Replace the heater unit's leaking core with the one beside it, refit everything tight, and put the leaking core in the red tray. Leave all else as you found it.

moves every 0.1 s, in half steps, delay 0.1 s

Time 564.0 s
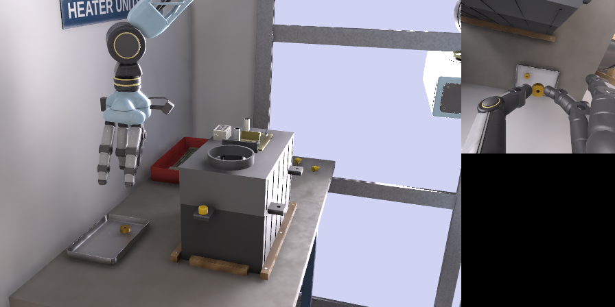C520 R449601522500600500486500401021t500476676i530598675m500521678r470598675e536459541

R598432524499464498500
R605444527499462498500
R612456529499460498500
R614466528500458496500
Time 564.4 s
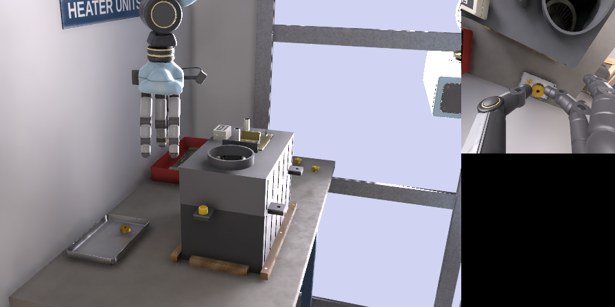C520 R468587526499600500510500400021t500476676i530594676m500521678r470594676e550439548

R617472529500458496500
R617474529501458497500
R617478529499458498500
R619482528499456498500
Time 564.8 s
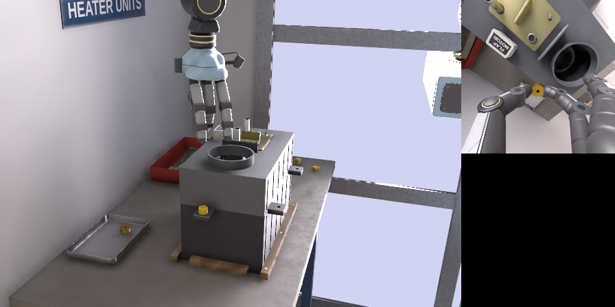C520 R491581532499600501538501407021t500476676i530594676m500521678r470594676e565425554

R617490529499458496500
R612496529499458498500
R591508522499466498500
R559520513499478498500
